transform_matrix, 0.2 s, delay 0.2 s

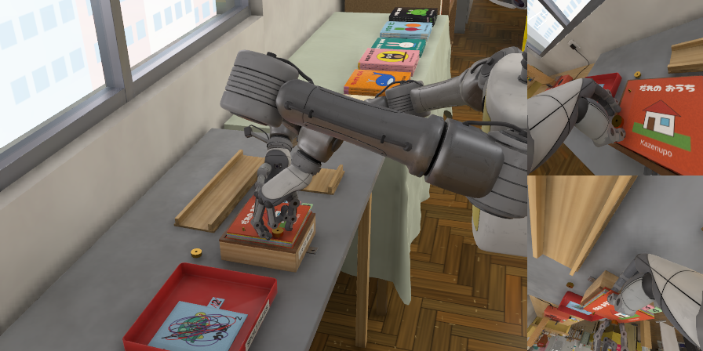R 624 -137 68, -1 100 2, -14 2 -99, 0, tips 18 44 132, 18 57 133, 7 48 68, -11 46 60. L 525 14 87, 0 0 -100, -72 -70 0, 34, tips 15 -26 134, 26 -75 136, 7 -77 135, -11 -45 68. Base. Camera 139 1069 816, 32 -82 -47, -94 -34 -5
right matrix: 0.990 -0.138 -0.005 0.624 0.008 0.019 1.000 -0.137 -0.138 -0.990 0.020 0.068; gripper: 0.000; thumb: 0.018 0.044 0.132; index: 0.018 0.057 0.133; middle: 0.007 0.048 0.068; ring: -0.011 0.046 0.060
left matrix: 0.699 -0.715 -0.003 0.525 -0.715 -0.699 -0.001 0.014 -0.001 0.003 -1.000 0.087; gripper: 0.034; thumb: 0.015 -0.026 0.134; index: 0.026 -0.075 0.136; middle: 0.007 -0.077 0.135; ring: -0.011 -0.045 0.068
base: 0.000 0.000 0.000

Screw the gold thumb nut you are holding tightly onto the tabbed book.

right matrix: 0.990 -0.139 -0.005 0.624 0.008 0.020 1.000 -0.137 -0.139 -0.990 0.021 0.068; thumb: 0.024 0.076 0.114; index: 0.023 0.032 0.119; ring: -0.011 0.046 0.061
left matrix: 0.745 -0.668 -0.004 0.528 -0.668 -0.745 0.000 0.015 -0.002 0.003 -1.000 0.117; gripper: 0.033; thumb: 0.014 -0.026 0.134; middle: 0.007 -0.076 0.135; ring: -0.011 -0.043 0.071
